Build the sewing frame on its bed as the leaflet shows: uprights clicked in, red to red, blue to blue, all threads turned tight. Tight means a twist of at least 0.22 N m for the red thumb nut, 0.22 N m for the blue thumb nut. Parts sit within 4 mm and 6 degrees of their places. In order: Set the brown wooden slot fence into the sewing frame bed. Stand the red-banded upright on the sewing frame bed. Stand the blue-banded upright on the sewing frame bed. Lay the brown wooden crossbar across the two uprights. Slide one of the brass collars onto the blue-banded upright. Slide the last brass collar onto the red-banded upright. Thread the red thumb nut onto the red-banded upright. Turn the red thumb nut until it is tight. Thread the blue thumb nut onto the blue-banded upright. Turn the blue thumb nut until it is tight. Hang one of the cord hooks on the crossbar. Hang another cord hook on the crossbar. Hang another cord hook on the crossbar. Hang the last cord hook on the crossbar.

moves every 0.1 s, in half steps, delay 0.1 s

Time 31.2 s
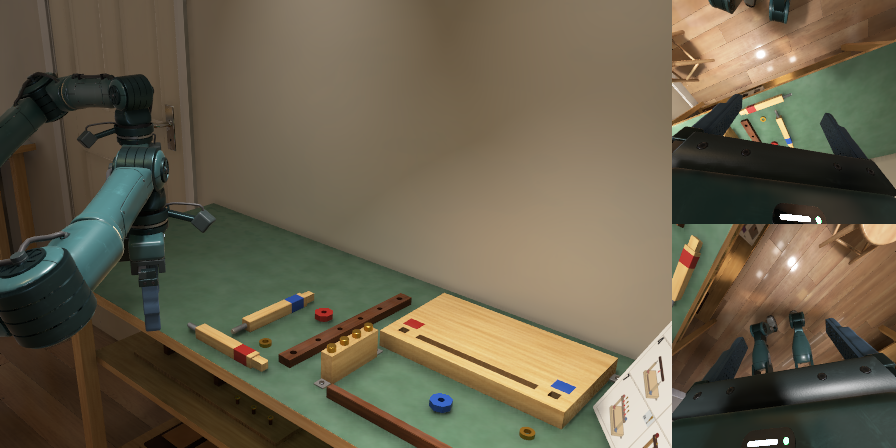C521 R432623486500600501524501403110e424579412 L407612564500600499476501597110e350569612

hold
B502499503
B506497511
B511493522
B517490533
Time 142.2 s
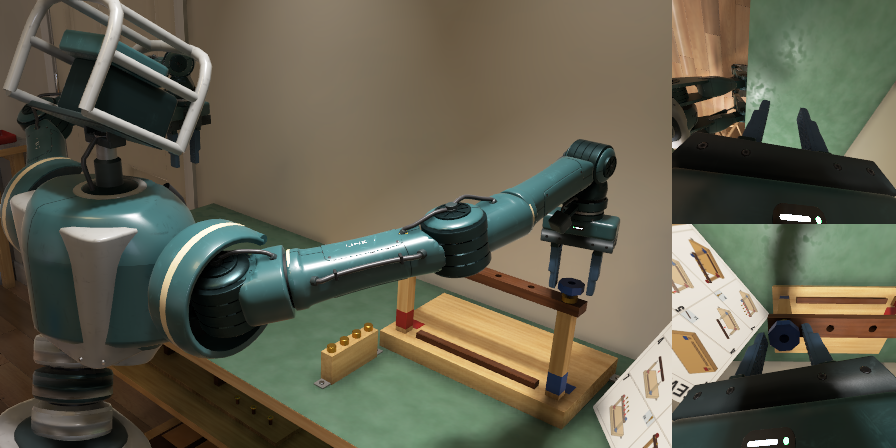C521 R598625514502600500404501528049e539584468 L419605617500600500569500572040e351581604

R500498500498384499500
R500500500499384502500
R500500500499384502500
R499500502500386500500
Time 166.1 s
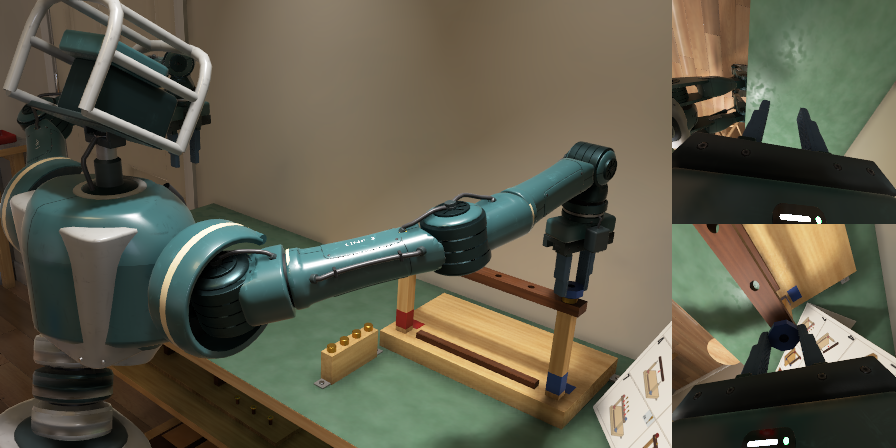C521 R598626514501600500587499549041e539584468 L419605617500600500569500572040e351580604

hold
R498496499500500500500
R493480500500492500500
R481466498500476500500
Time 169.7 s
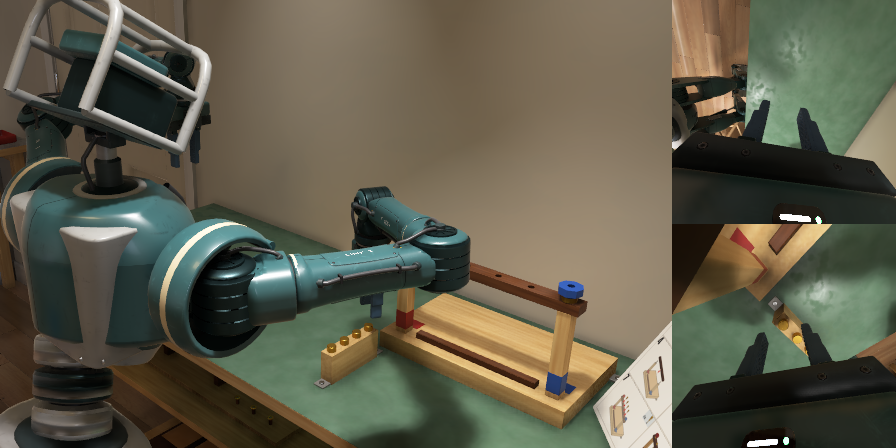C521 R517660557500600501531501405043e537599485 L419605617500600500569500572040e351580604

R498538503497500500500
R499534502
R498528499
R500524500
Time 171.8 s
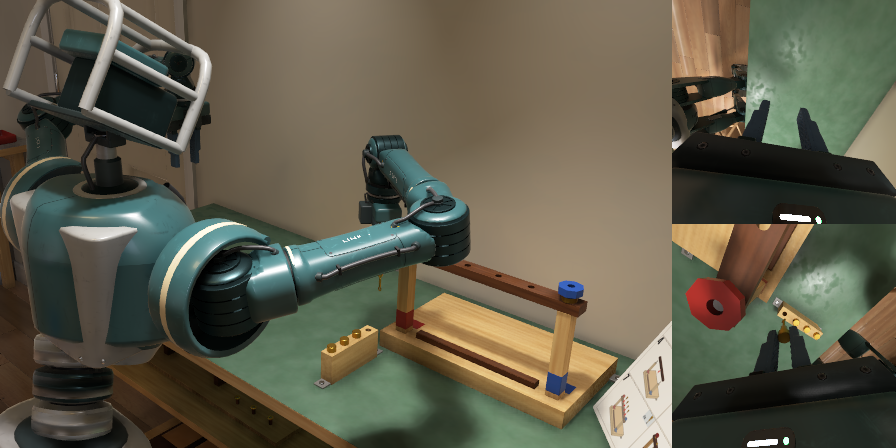C521 R523632558500600500506500400016e535586484 L419605617500600500569500572040e351580604

R562396501498562499500e478442509
R589432502501576498500e481452506
R603470502501582498500e487476508
R586500502500564500500
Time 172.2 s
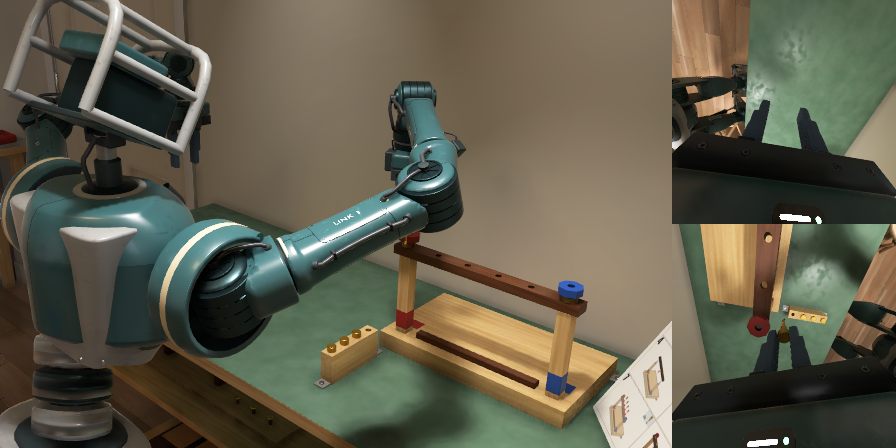C521 R536610558500600500462500408016e531574485 L418605617500600500569500572040e351581604

R552514501499538502500
R523520502500518500500
R507518500501506496500
hold
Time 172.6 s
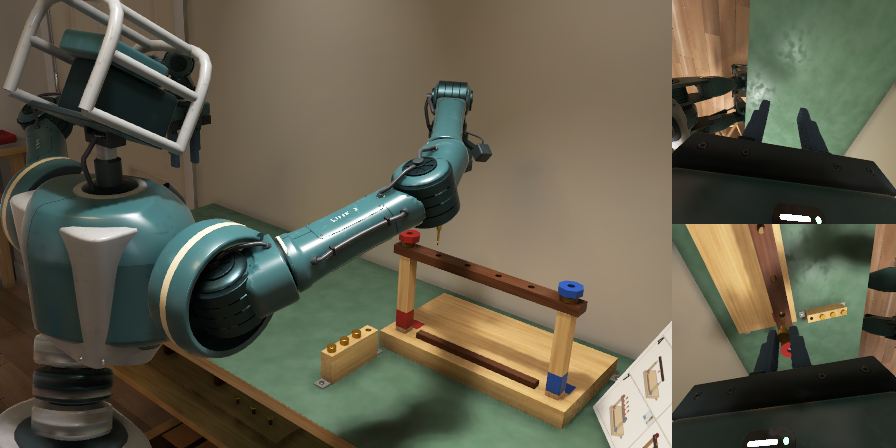C521 R549611558498600500433499426016e531575488 L419605617500600500569500572040e351580604

hold
hold
hold
R500506500500500503500
R502512501501500506500
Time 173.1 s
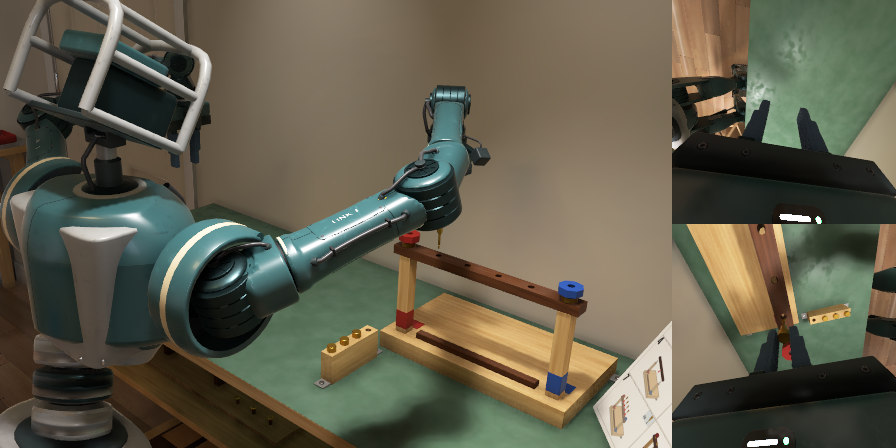C521 R549613558500600500433500426016e531575487 L419605617500600500569500572040e351580604

R503514500500500503500
R503514500498500499500
R500512500
R500512500
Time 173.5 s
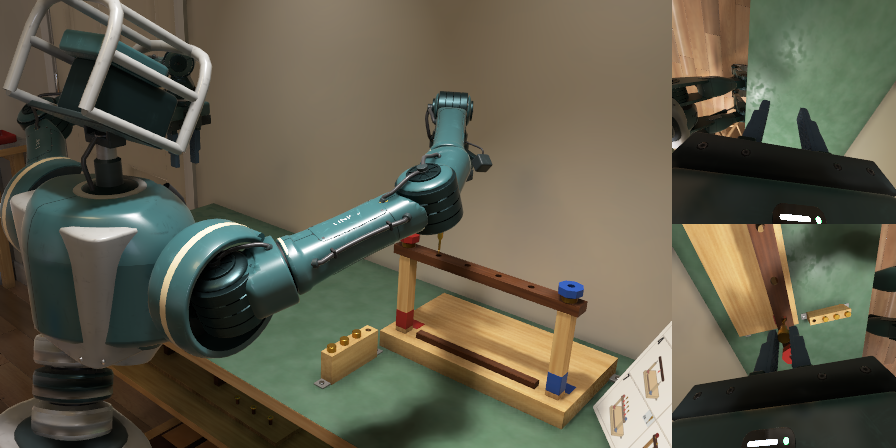C521 R549616558499600499433499426016e532577487 L419605617500600500569500572040e351580604

R500516500
R500520500
R500530500
R500538500
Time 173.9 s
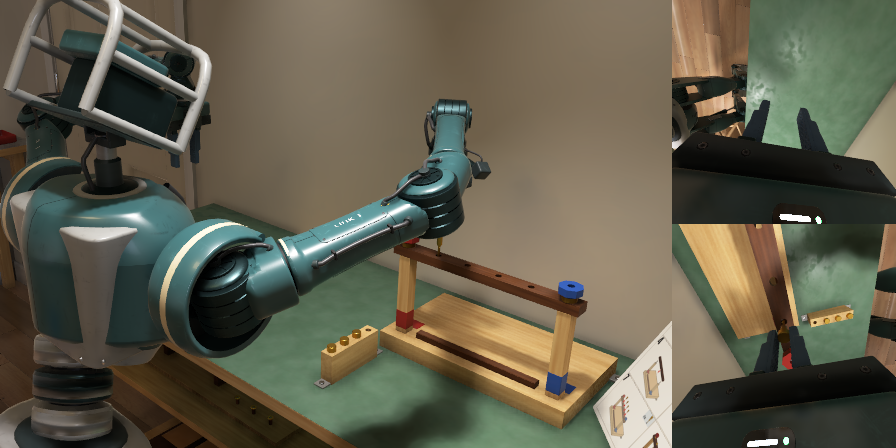C521 R549620558499600499433499426016e532578487 L419605617500600500569500572040e351580604

R500542500
R500538500
R500528500
R500520500
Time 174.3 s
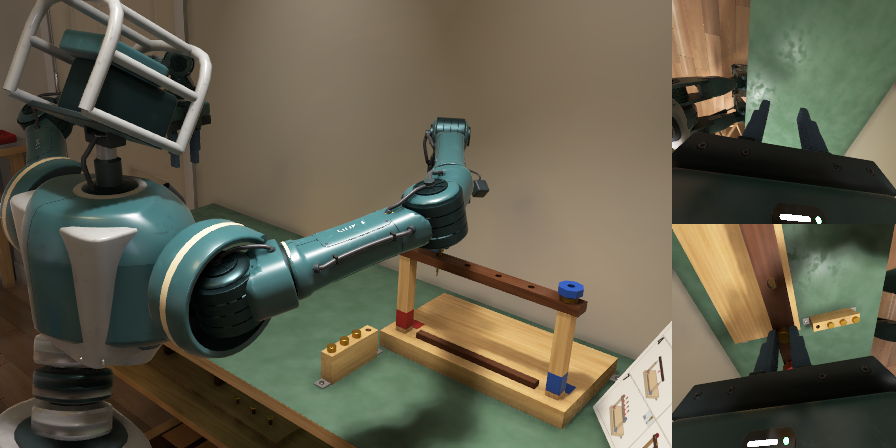C521 R549628558499600499433499426016e534582485 L419605617500600500569500572040e351580604

hold
hold
hold
R500504500500500500515
hold
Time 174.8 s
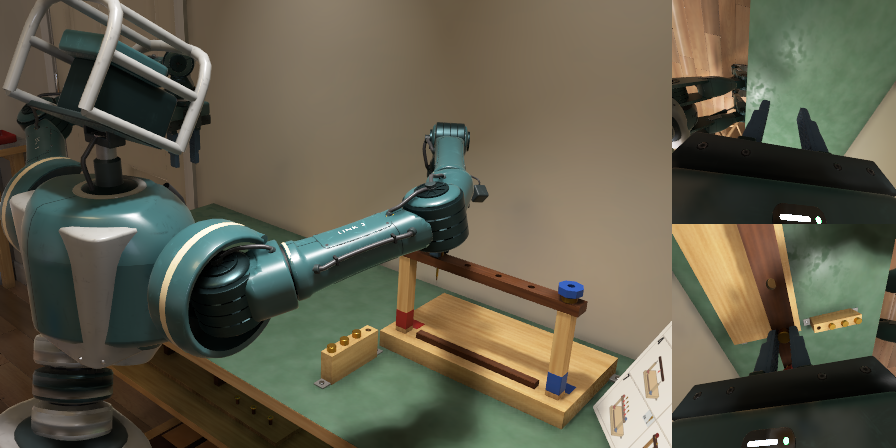C521 R549629558499600500433499426016e534583485 L418605617500600500569500572040e351580604

R500502500
hold
R496486499500502500500
R491466498500506500500
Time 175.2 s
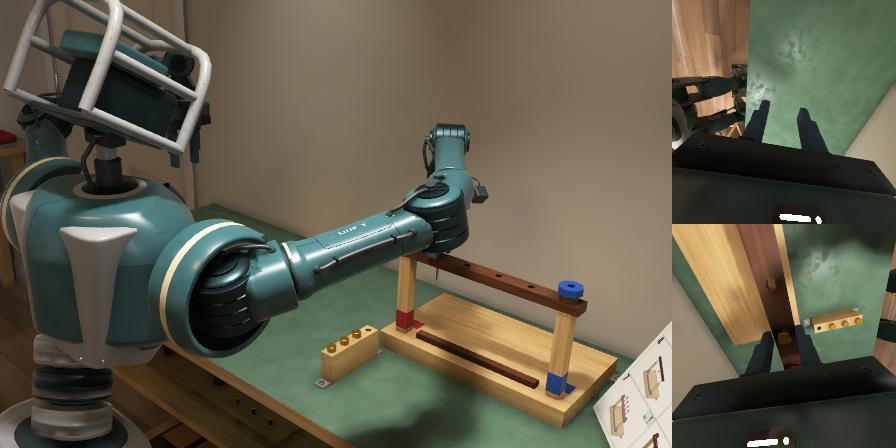C521 R549630558499600499433499426031e534583485 L419605617500600500569500572040e351580604

R466452495498522499500
R427450490500546497500
R397464488500566497500
R384484485500576500500e496470482
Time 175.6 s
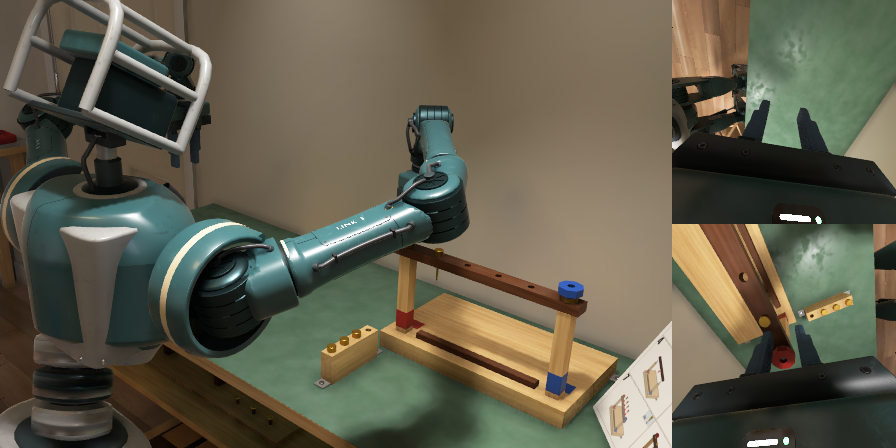C521 R539620556500600500418500443031e534579484 L419605617500600500569500572040e351580604

R391524486500574500500
R414568488500564500500
R436602492500554500500
R451616496502544501500
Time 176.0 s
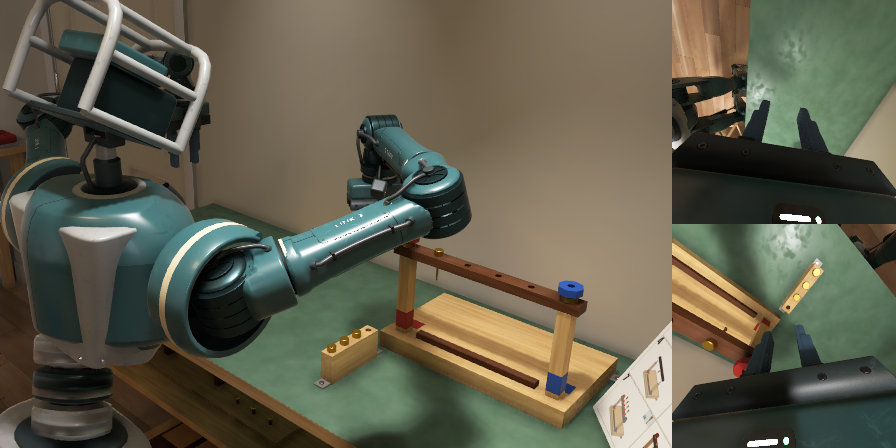C521 R516631554501600500400501494031e534578481 L419605617500600500569500572040e351580604

R456618495500538503500
R462612494499534502500
R472596497500526500500e502530514
R486568499501514498500
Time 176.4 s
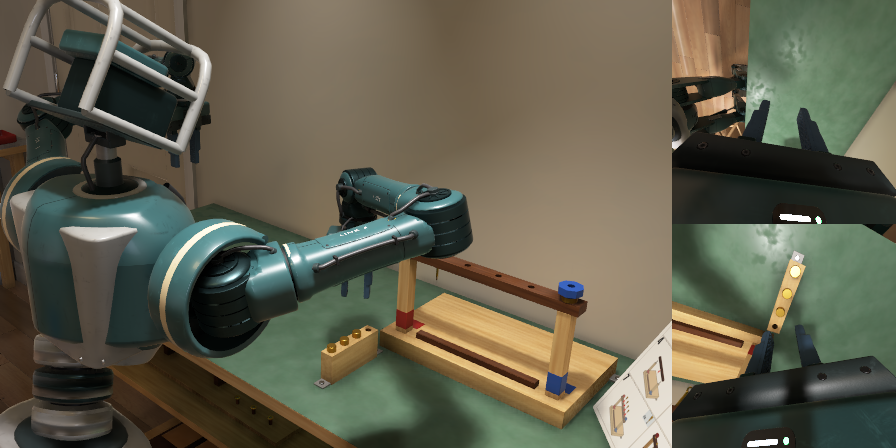C521 R509652553500600499401500517031e535585483 L419605617500600500569500572040e351580604

R493538500500506500500
R497516500
R500504500
hold
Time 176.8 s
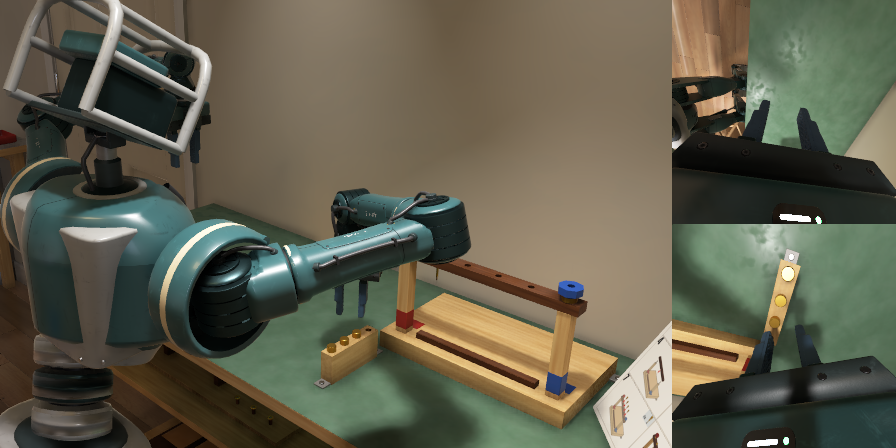C521 R508660553500600500402500521031e535588485 L419605617500600500569500572040e351580604

hold
R510514493
R518530489503500500500
R517536488
R510534493
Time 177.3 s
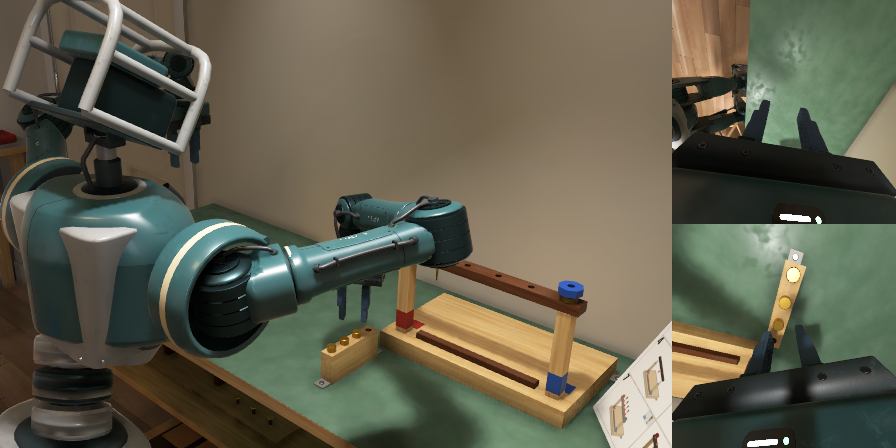C521 R510663552500600500402500521031e536590484 L419605617500600500569500572040e351580604

R504532498
R500526500
R500516500
hold
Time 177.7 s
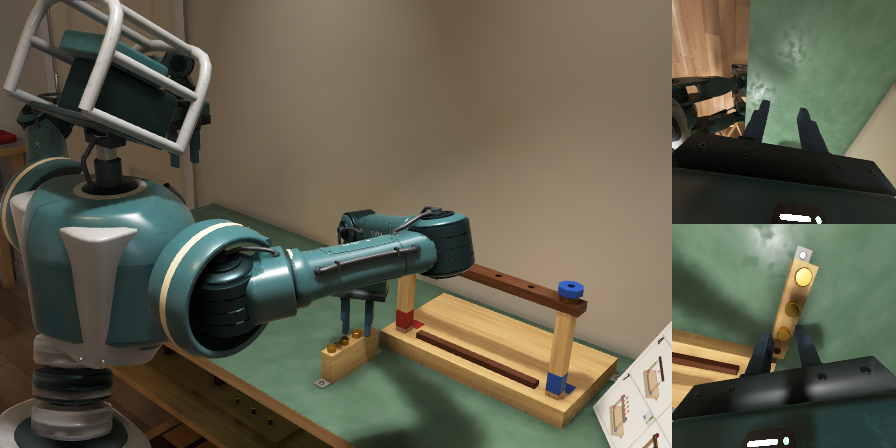C521 R511669551500600501402500521031e537593483 L419605617500600500569500572040e351580604

R500500500500498500500
hold
hold
R500500500500500500469
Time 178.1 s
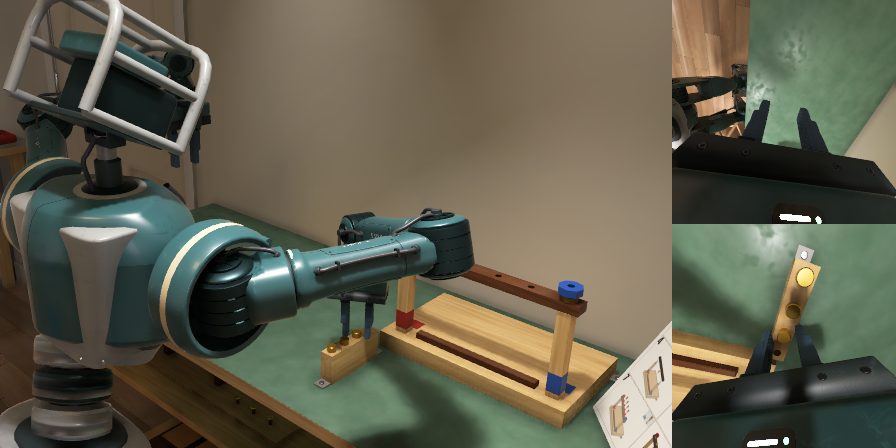C521 R511670551500600501402500520031e537593483 L419605617500600500569500572040e351580604

hold
hold
hold
R500496500
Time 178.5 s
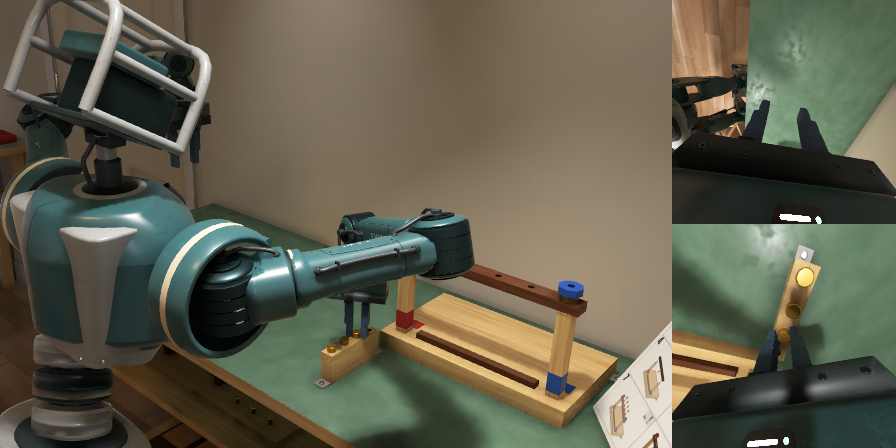C521 R511670551500600501402500520017e537593483 L419605617500600500569500572040e351580604

R500476500
R501450498
R508422499
R518400499
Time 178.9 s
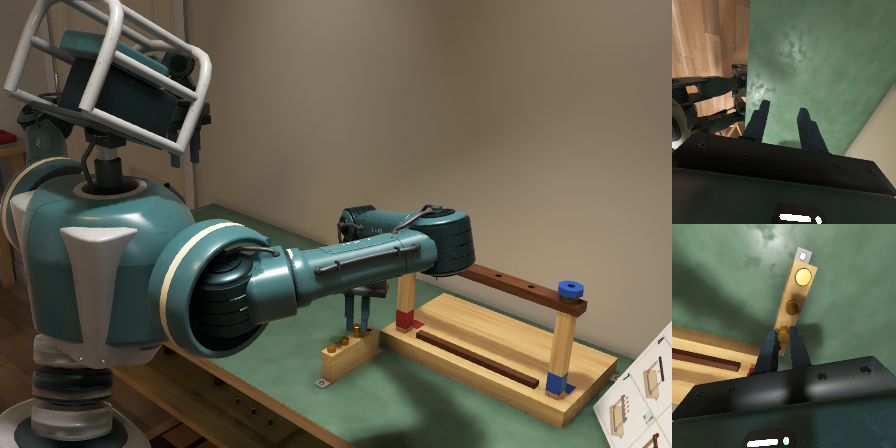C521 R511663551500600501402500520016e537589481 L419605617500600500569500572040e351581604

R542392497
R564398495e498456469
R575400494
R575404494
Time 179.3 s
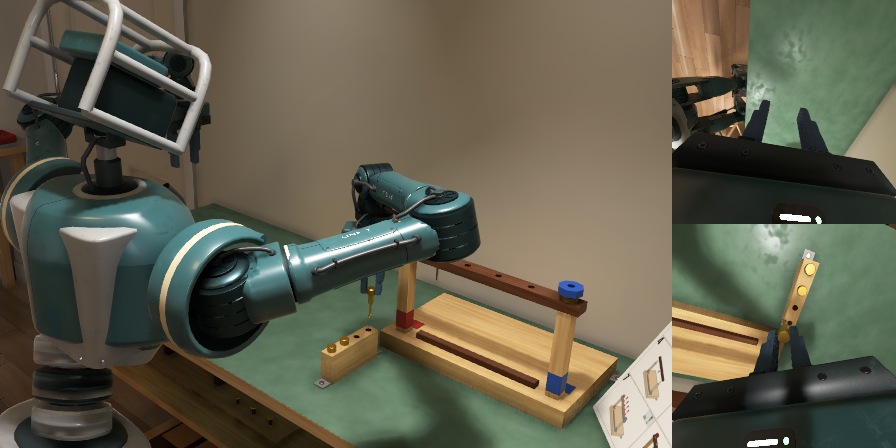C521 R519643550500600501402500520016e537582477 L419605617500600500569500572040e351580604

R575404494
R576404495
R579404494
R581414496
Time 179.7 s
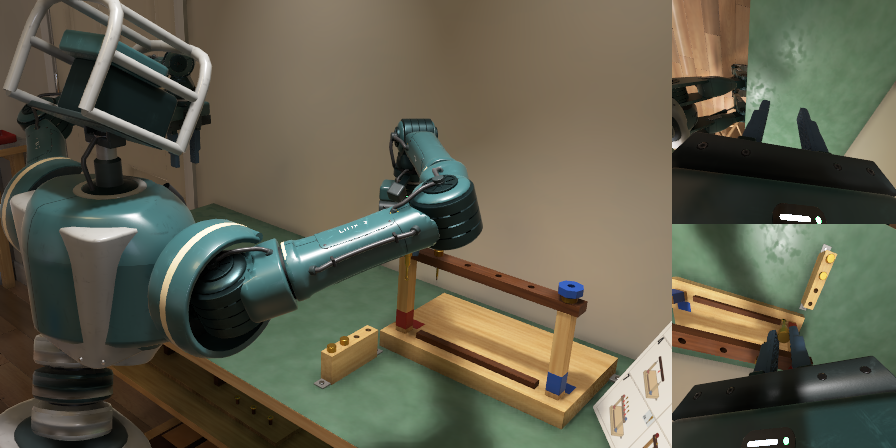C521 R536623549500600501402499520016e536576473 L419605617500600500569500572040e351580604

R592440494
R596470495
R576500495499502502500
R547516498500500503500
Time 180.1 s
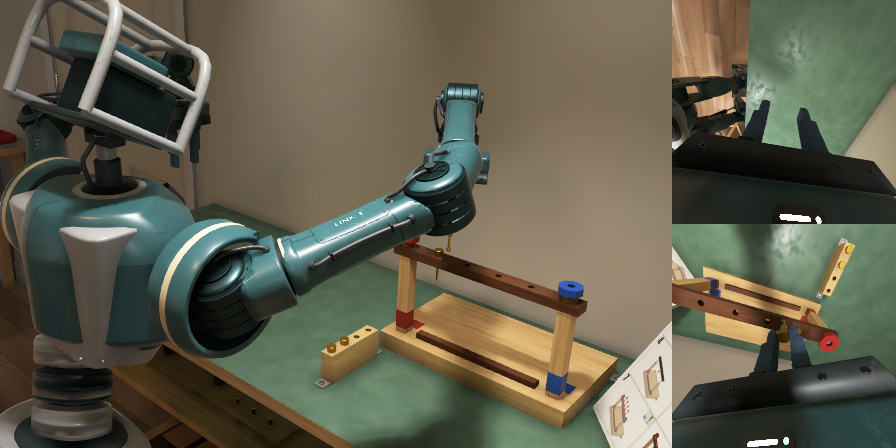C521 R554609547500600501402499520016e534573477 L418605617500600500569500572040e351580604

R520520500501500498500
R507516500501500496500
hold
hold
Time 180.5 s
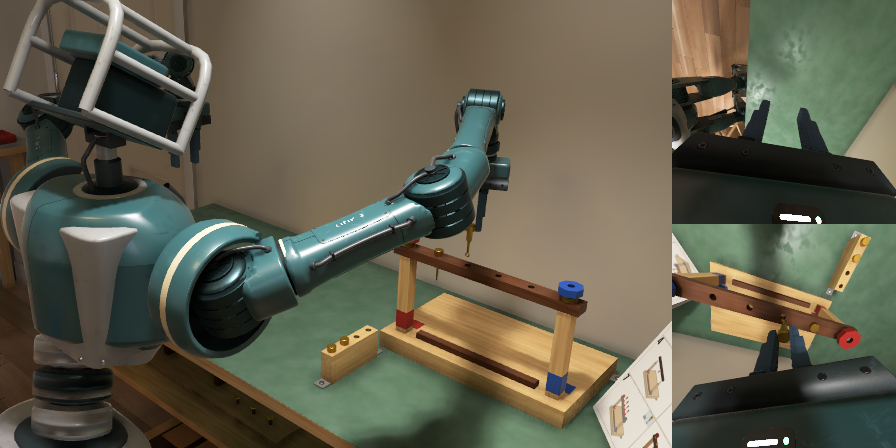C521 R561612547500600501402500520016e534575478 L419605617500600500569500572040e351580604

hold
R502506501499500502500
R502512501
R502514501
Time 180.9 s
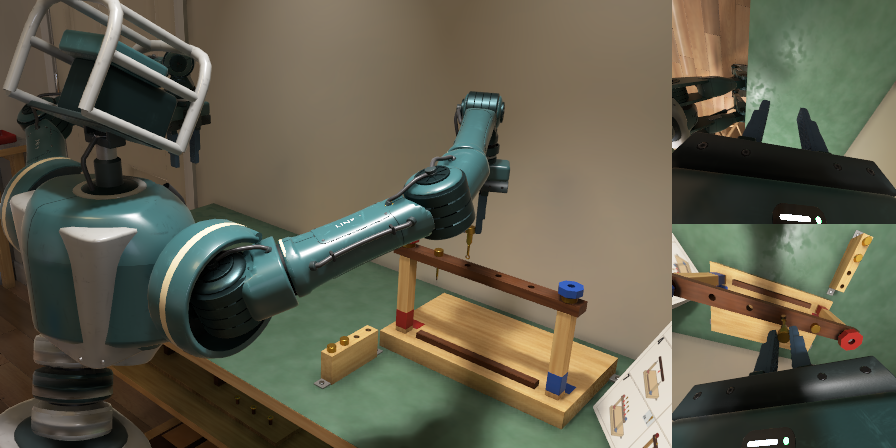C521 R561614547499600500402499520016e534575478 L419605617500600500569500572040e351580604

R502514501500500497500
R502512501
R500512500
R500516500
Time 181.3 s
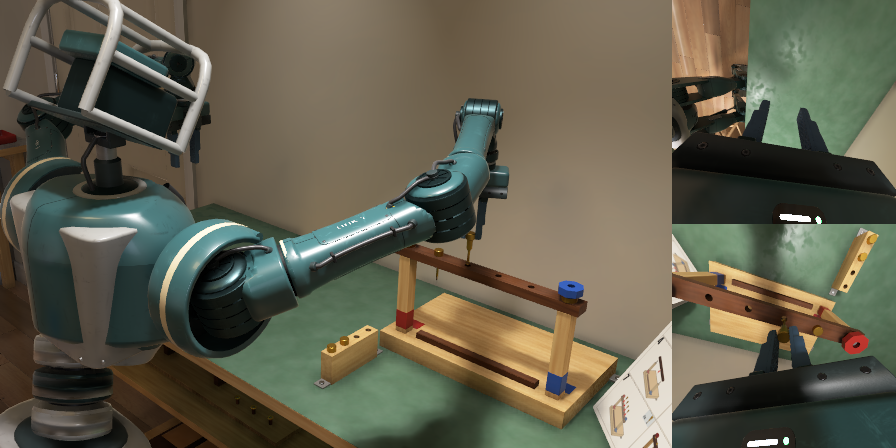C521 R561617547501600500402501520016e534576478 L419605617500600500569500572040e351580604

R500520500
R500530500
R500538500e505508494
R500542500
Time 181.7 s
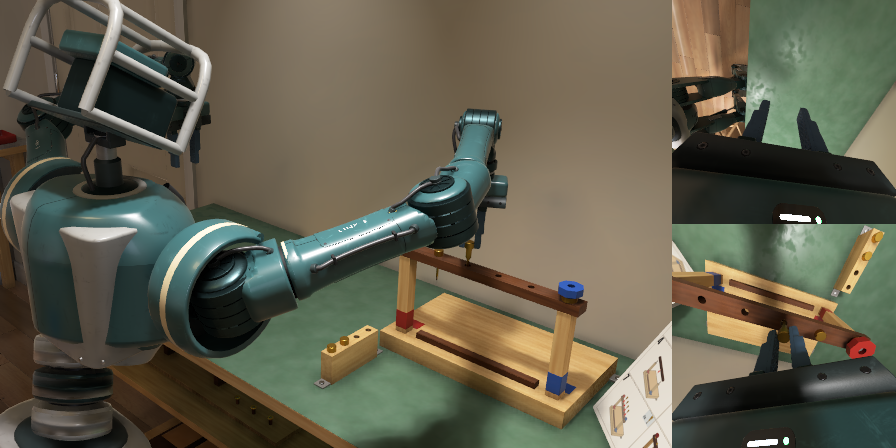C521 R561622547501600500402501520016e535578477 L419605617500600500569500572040e351580604

R500538500
R500530500
R500518500
R500508500
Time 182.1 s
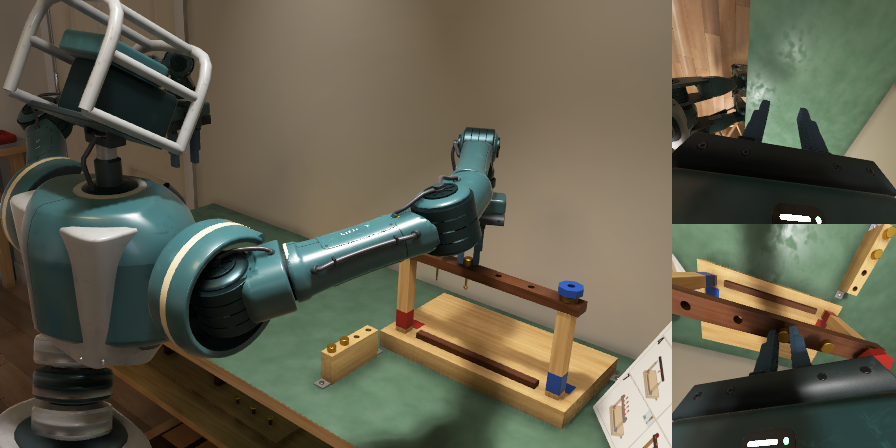C521 R561629547501600500402501520016e536581476 L419605617500600500569500572040e351580604

hold
hold
R500504500500500500515
hold
hold
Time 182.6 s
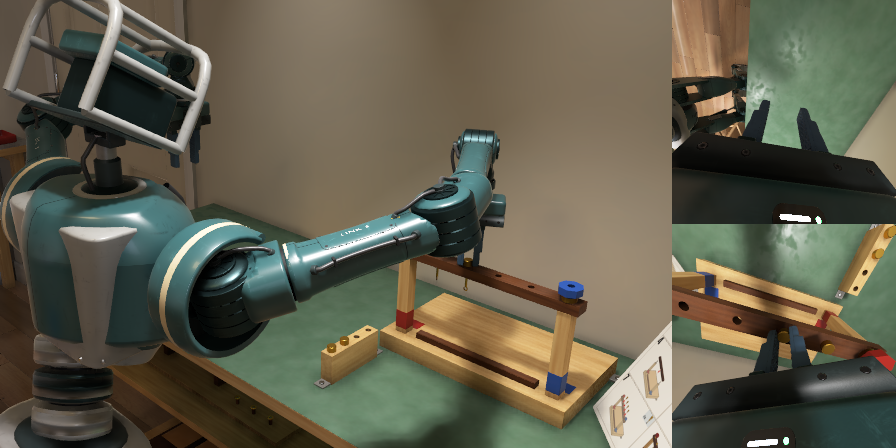C521 R561629547501600500402501520016e537581476 L418605617500600500569500572040e351580604

R500500500
R498496499
R493480500500502500500
R480466500500506500500
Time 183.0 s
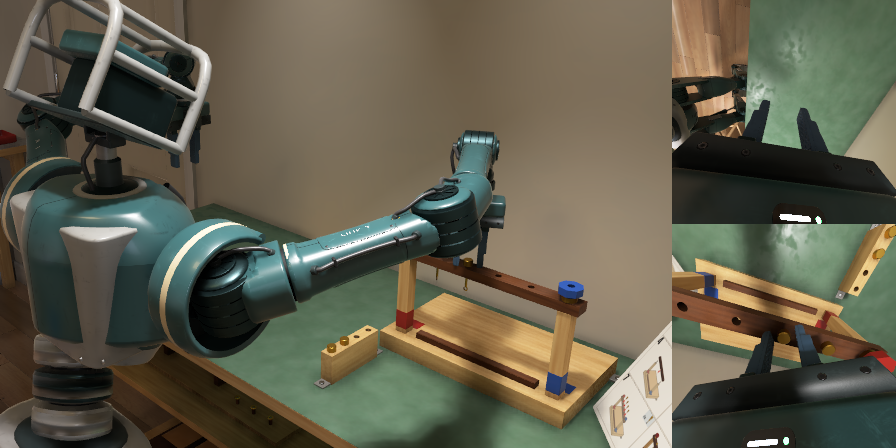C521 R561630547501600500402501520031e537581476 L419605617500600500569500572040e351580604

R442474497500516500500
R408498493497526500500
R390526493498530499500
R390548493500530500500
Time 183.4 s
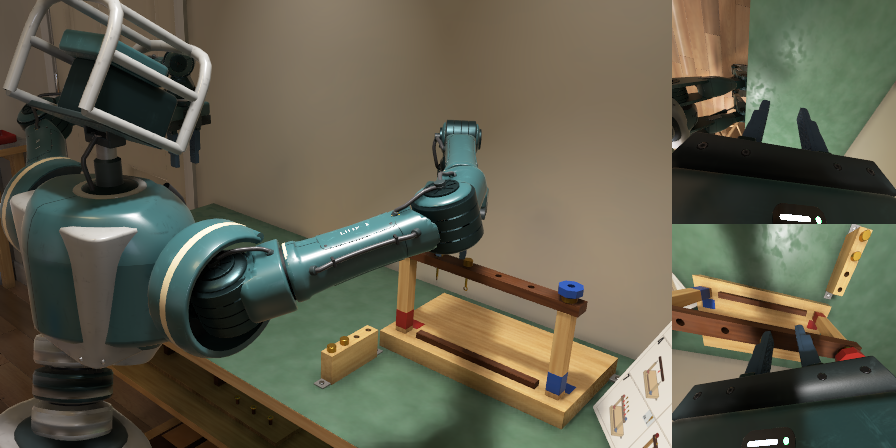C521 R547626546501600500406501533031e537578472 L419605617500600500569500572040e351580604

R396566492499528502500
R400576493499528502500
R402578494500528500500e502512511
R405576494502526501500e500512517
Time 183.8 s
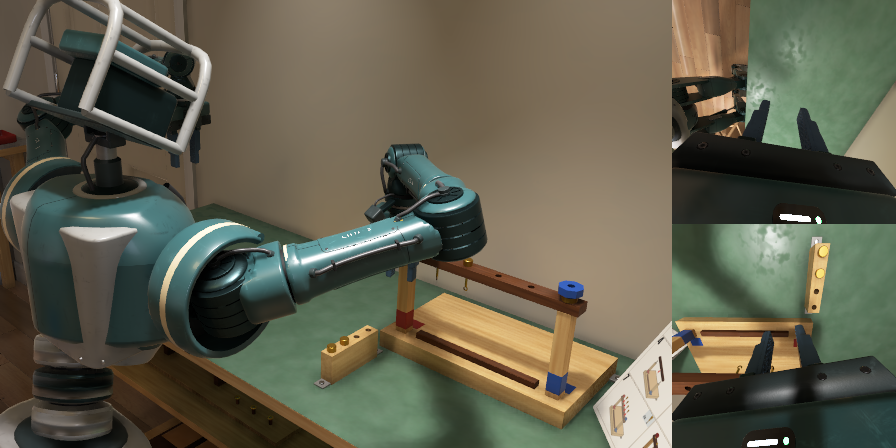C521 R525640545501600500415501552031e537581472 L419605617500600500569500572040e351580604

R410574493500524503500e498514526
R419572494499522502500
R447556498500516500500
R474544498
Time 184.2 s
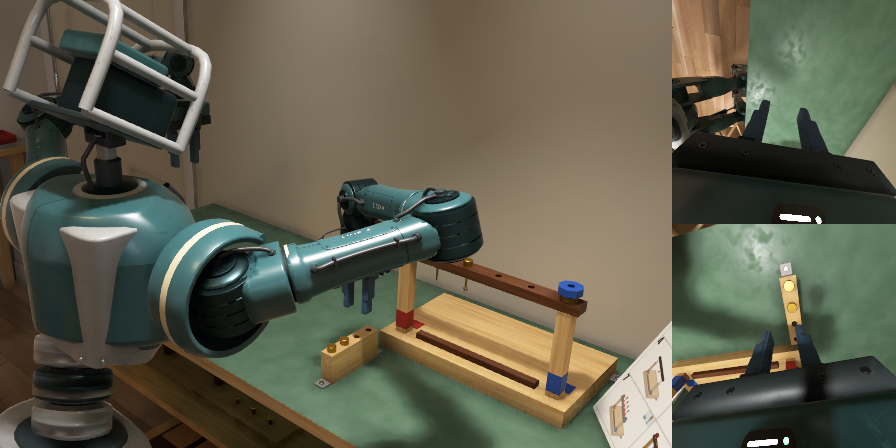C521 R507655544500600499424501566031e537584478 L419605617500600500569500572040e351580604

R491524498
hold
hold
hold
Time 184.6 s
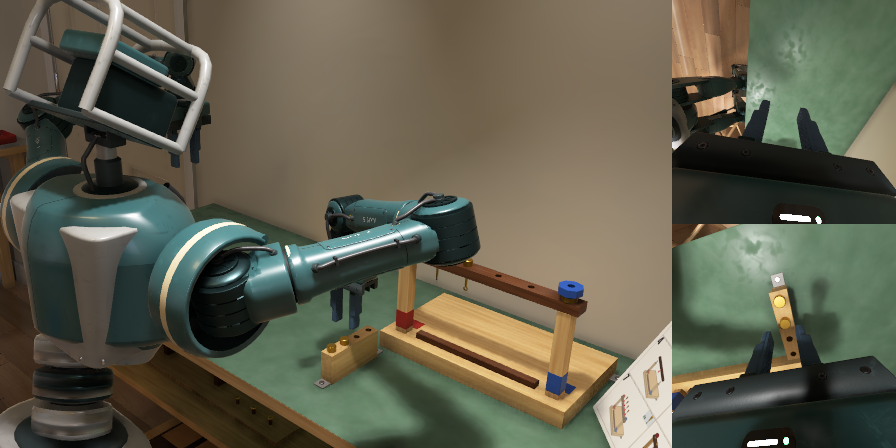C521 R505660544500600500426500567031e537586479 L419605617500600500569500572040e351580604

R499518502
R499534502
R499538502
R499532502502500501500
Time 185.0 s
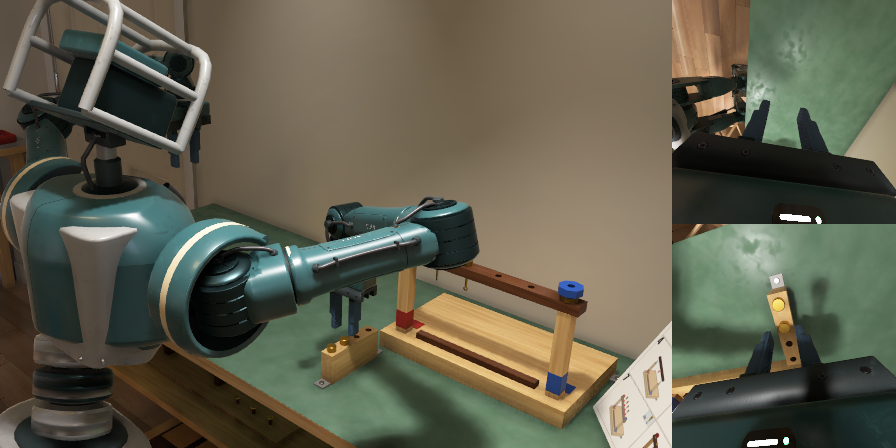C521 R505664544500600500426501567031e537588480 L419605617500600500569500572040e351580604

R499530502
R500524500
R500514500
hold
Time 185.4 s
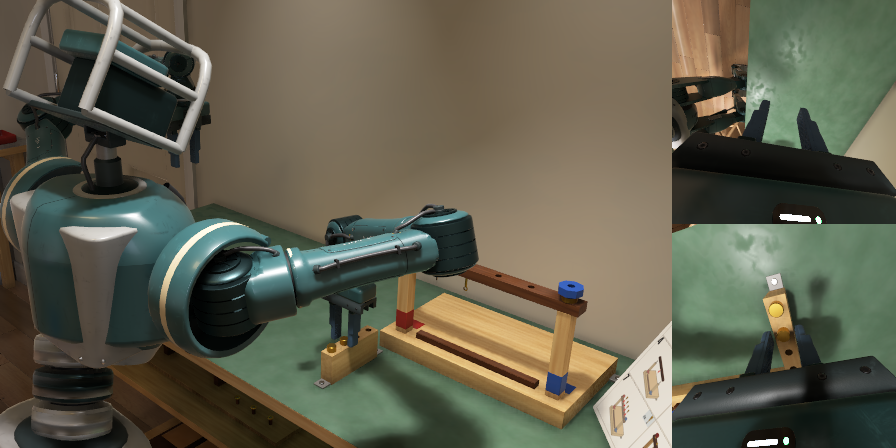C521 R505670544500600500426500567031e537591481 L419605617500600500569500572040e351580604

hold
hold
R500500500500500500469
hold
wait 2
